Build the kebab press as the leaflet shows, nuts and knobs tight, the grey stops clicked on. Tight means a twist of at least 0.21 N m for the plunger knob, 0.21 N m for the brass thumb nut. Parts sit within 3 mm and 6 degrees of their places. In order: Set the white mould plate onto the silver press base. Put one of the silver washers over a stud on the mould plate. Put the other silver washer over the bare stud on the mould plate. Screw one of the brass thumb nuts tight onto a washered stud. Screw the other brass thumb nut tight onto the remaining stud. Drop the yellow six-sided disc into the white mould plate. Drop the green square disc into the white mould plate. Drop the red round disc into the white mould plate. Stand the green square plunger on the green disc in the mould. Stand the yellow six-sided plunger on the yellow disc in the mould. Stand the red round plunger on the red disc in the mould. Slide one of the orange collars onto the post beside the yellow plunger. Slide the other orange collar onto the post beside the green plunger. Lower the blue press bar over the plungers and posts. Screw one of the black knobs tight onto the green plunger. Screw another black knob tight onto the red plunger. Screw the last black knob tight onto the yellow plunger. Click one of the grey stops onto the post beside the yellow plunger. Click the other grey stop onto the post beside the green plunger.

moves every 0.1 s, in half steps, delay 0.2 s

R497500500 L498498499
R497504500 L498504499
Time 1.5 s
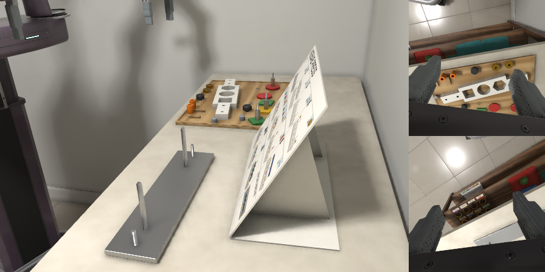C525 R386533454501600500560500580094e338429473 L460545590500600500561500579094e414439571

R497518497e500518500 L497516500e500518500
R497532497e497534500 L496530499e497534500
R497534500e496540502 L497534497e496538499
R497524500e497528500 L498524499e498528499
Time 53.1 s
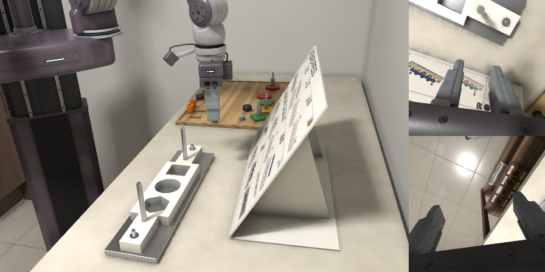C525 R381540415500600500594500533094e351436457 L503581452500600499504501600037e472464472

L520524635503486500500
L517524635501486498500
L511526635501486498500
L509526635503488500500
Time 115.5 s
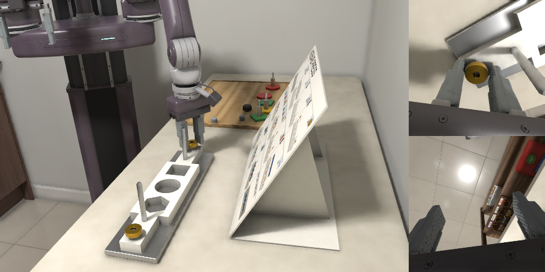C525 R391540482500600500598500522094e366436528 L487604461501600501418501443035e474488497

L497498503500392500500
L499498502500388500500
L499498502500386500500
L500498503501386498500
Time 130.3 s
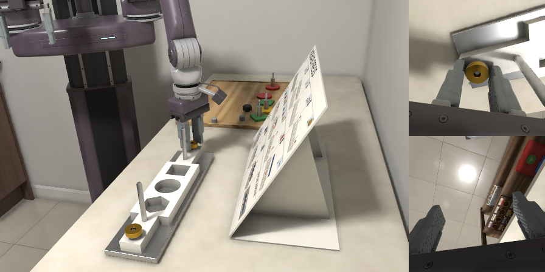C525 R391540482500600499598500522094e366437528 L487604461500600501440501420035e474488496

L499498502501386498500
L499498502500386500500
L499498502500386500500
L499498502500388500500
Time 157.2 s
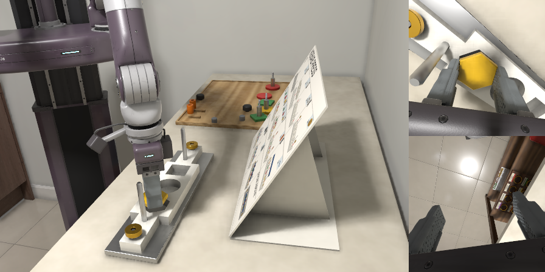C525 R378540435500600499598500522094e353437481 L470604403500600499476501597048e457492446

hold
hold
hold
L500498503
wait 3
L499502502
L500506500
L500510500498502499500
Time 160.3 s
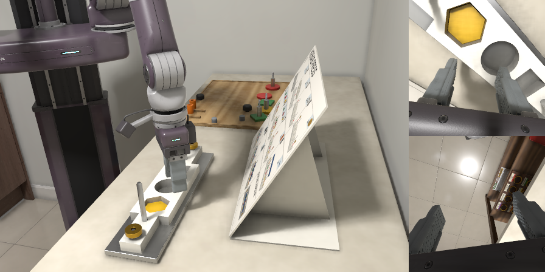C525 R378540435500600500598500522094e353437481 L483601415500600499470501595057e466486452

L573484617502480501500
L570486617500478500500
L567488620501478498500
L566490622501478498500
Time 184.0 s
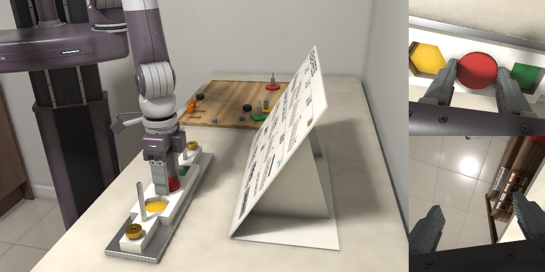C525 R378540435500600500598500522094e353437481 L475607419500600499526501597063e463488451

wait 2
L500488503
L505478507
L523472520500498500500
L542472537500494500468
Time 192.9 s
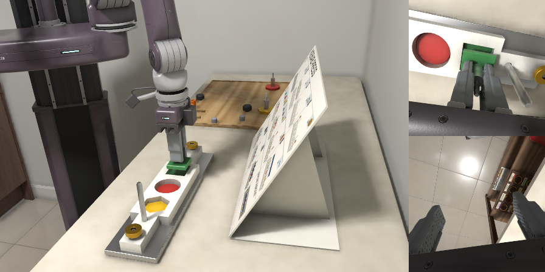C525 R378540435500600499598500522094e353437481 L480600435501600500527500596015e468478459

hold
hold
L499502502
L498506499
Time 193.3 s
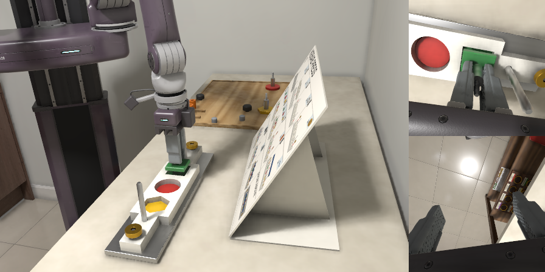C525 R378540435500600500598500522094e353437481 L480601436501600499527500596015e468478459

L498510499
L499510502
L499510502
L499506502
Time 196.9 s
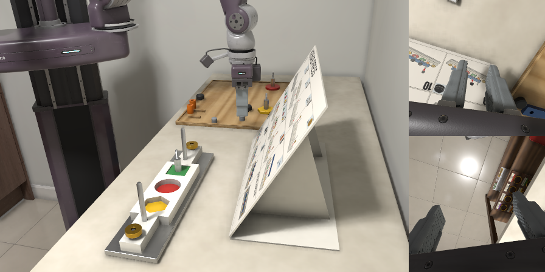C525 R379540435500600500598500522094e353437481 L522590477500600499508501600028e492470490

L552504599501488498500
L549504602501488498500
L545504603501488498500
L542504604501488498500
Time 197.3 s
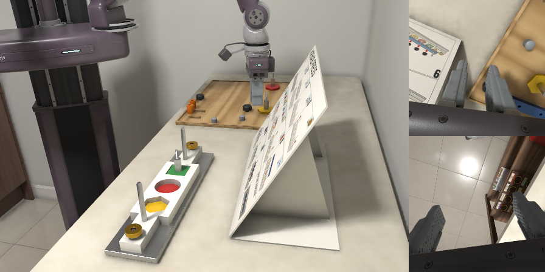C525 R379540435500600500598500522094e353437481 L534591497500600499499501600028e499472503

L538502602503490497500
L531502602503492500500
L521502591503494500500
L515502574501494498500
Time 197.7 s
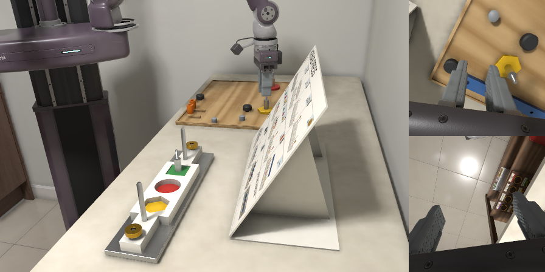C525 R379540435500600500598500522094e353437481 L542592519500600499492501600028e503476517

L509500553
L505498534501498498500
L500498516
hold
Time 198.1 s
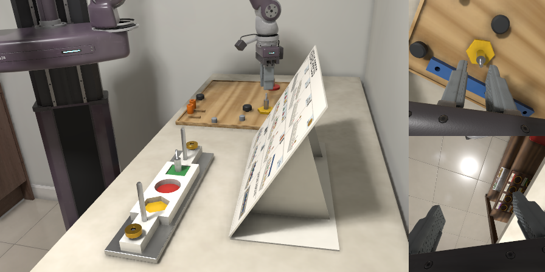C525 R378540435500600499598500522094e353437481 L546592533501600499488501599028e504478527

hold
hold
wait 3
L498498499
hold
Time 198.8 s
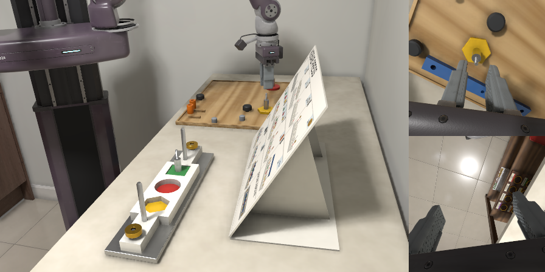C525 R378540435500600499598500522094e353437481 L546592534501600500488500599028e504478528

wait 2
L497506500
L497514500
L498528499500498500500
L498538499
L498544499
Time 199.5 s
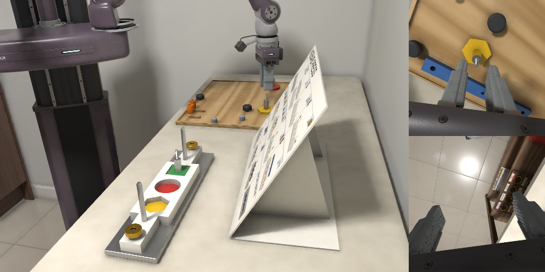C525 R378540435500600499598500522094e353437481 L546594534501600500488500599028e505479528

L497546500
L497542500
L497534500
L497522500
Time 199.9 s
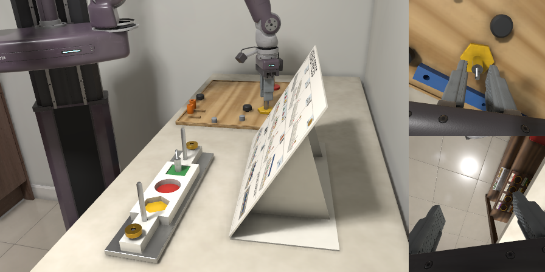C525 R379540435500600499598500522094e353437481 L546603534500600500487500599028e508487528

L497510500
L500502500
hold
hold
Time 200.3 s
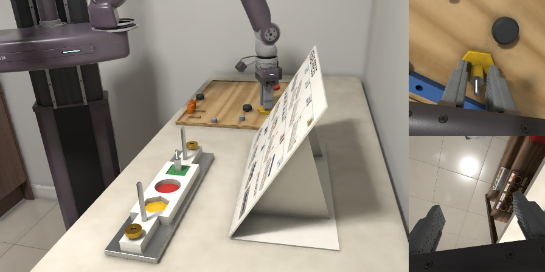C525 R379540435500600499598500522094e353437481 L546609534501600500487500599028e509492529

L497498500500500500472
hold
hold
hold
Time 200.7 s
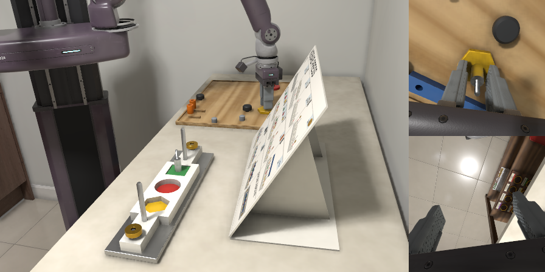C525 R378540435500600499598500522094e353437481 L546609534501600500487500599026e509492529

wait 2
L498486499
L498474496
L493464478500502500500
L484460454500504500500
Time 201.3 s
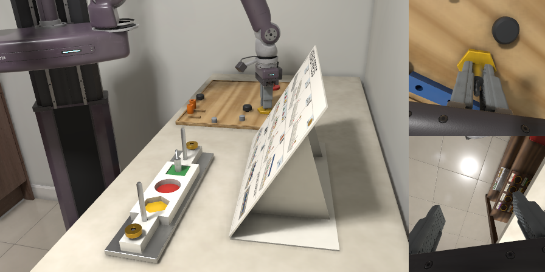C525 R379540435500600499598500522094e353437481 L546608534501600500487500599015e509491529

L473458428500506500500
L460460406500506500500
L449464391499508502500
L442470385499510502500
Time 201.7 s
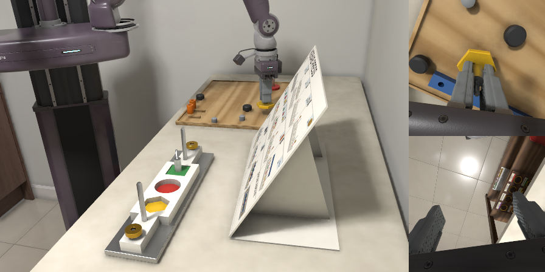C525 R378540435500600499598500522094e353437481 L543600525501600500490500599015e506483523

L436476382499512502500
L436480382499512502500
L434482381499512502500
L433486382499514502500
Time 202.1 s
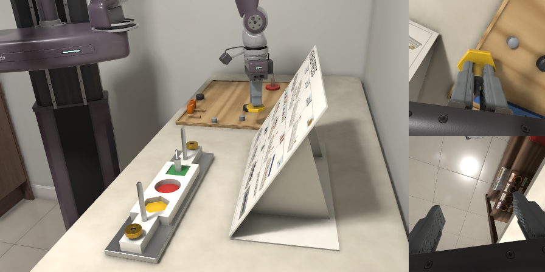C525 R378540435500600499598500522094e353437481 L532594501501600500496500600015e500474507

L433490382499514502500
L430492383499514502500
L430492383497514500500
L429494384497514500500
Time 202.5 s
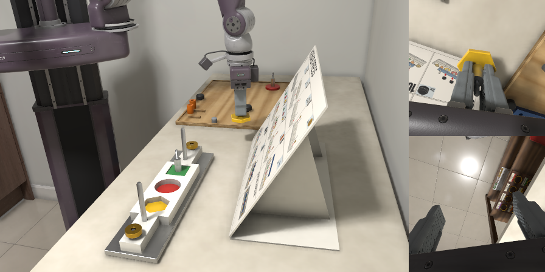C525 R379540435500600499598500522094e353437481 L519592477501600501506499600015e492471490

L429498384499512502500
L429500384499512502500
L428502386497512500500
L426506384497514500500
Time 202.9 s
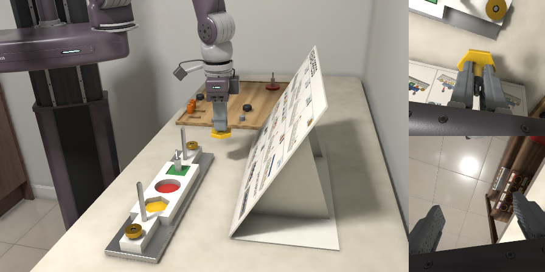C525 R379540435500600499598500522094e353437481 L504591452501600501515499599015e481471474

L425510386497512503500
L425512389497512503500
L427518396497510500500
L430522407497508500500
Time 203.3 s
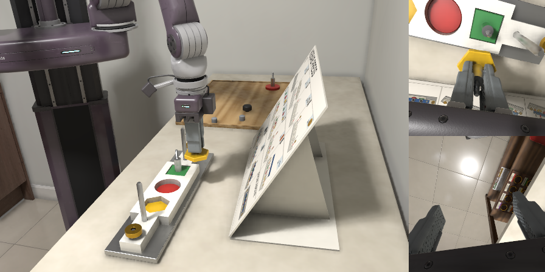C525 R378540435500600499598500522094e353437481 L490592428501600500524499597015e470476460

L439524425499506502500
L450524442499506502500
L465522464
L477516480497502500500
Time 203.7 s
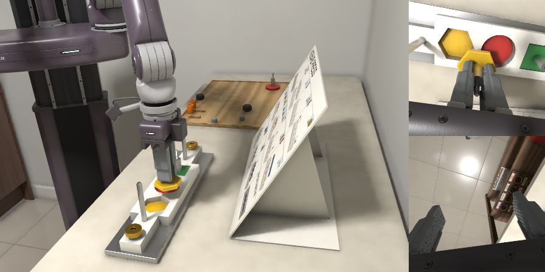C525 R378540434500600499598500522094e353437481 L475597408500600500530500595015e460485450

L490508494
hold
hold
hold
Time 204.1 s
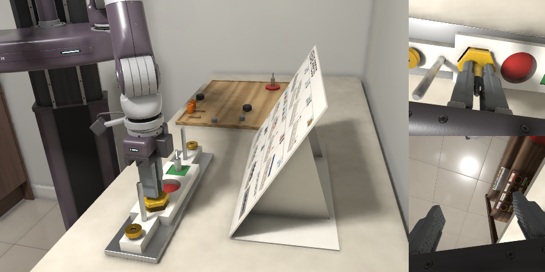C525 R378540435500600499598500522094e353437481 L470601403500600499532501595015e457490447

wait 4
L502502501
L500506500
L500508500
L500510500
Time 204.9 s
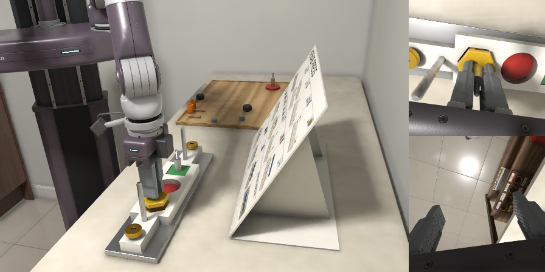C525 R378540435500600500598500522094e353437481 L470601403500600499532501595015e457491447

L499510502
L499506502
hold
hold
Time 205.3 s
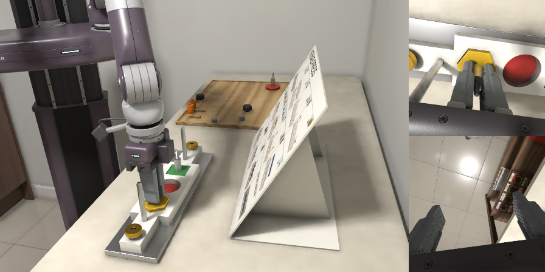C525 R378540435500600500598500522094e353437481 L471604403500600499532501595015e458493446

hold
L499502502
L499504502
L499506502
L499506502500500500510
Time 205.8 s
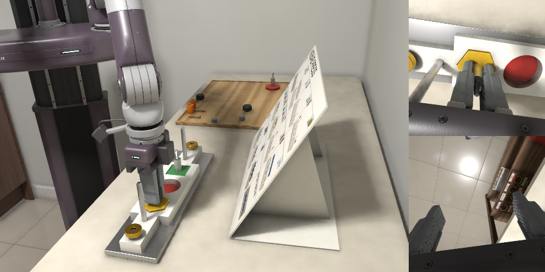C525 R378540435500600500598500522094e353437481 L471604402500600499532501595015e458493446

hold
L500500503
hold
hold
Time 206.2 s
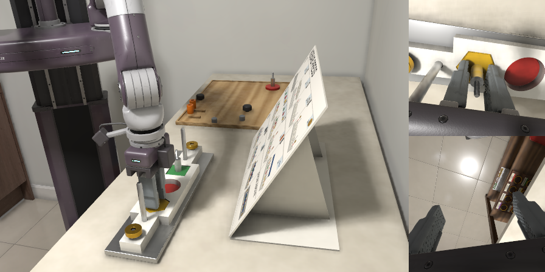C525 R378540435500600500598500522094e353437481 L470606402500600499532501595025e458495446

hold
L499488502
L499474502
L499454502
L502440507
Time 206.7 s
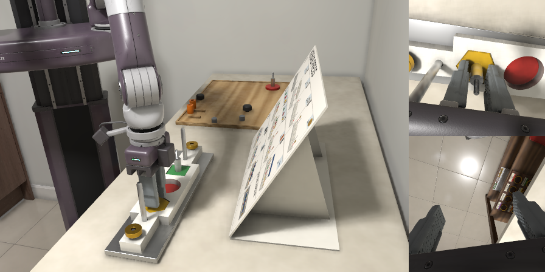C525 R378540435500600500598500522094e353437481 L471604402500600499532501595025e458494446

L519438527501498498500
L537448554501496498500
L556466584500492500500
L566480604500488500503
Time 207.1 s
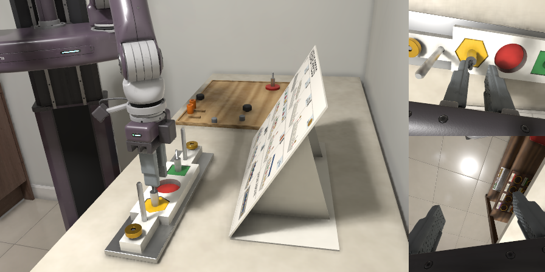C525 R378540435500600500598500522094e353437481 L473593406501600499531501595025e458485449

L568490613501488498500
Re501502498 L565494616501488498500e550462549
L563496619500486497500
L563496619501484496500
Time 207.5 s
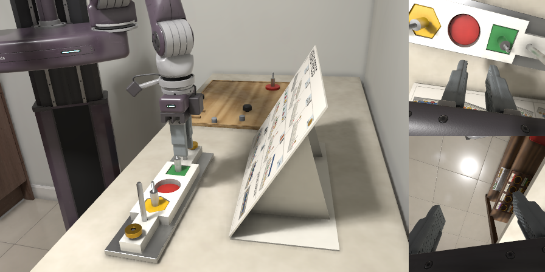C525 R378540435500600500598500522094e353437481 L487589427501600499523501597028e467474460

L562498621503484497500
L560500619501484498500
L560500619500484497500
L559500621501482496500
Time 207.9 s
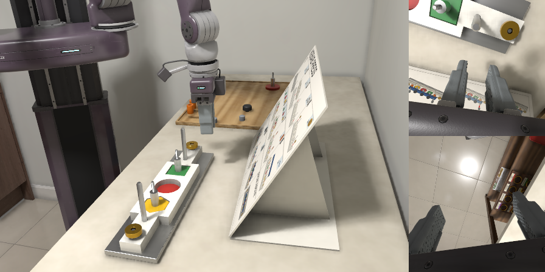C525 R378540435500600500598500522094e353437481 L500589451503600498512501599028e477468472

L559500621503482497500
L557502622503482497500
L557502622503482497500
L557500622503482497500
